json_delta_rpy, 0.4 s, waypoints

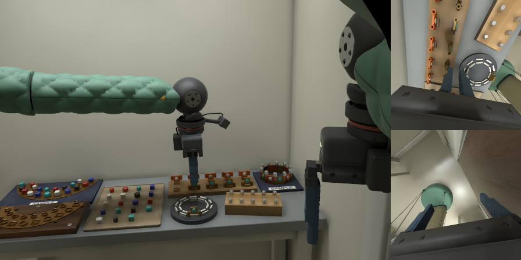R 355 -413 1017, 0 0 -100, 0 -100 0, 110. L 760 -92 882, 0 0 -100, -95 -30 0, 16. Base. Camera -13 -324 1256, 92 26 -30, 26 -96 -6

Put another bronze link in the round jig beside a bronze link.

{"right": {"position": {"x": -0.7, "y": 0.1, "z": 0.3}, "rotation": {"roll": 0.0, "pitch": -0.1, "yaw": 0.0}}, "left": {"position": {"x": 21.7, "y": 7.4, "z": -5.6}, "rotation": {"roll": 0.0, "pitch": -0.3, "yaw": 0.0}}, "base": {"forward": 0.1, "left": 0.0, "turn_left": 0.0}}
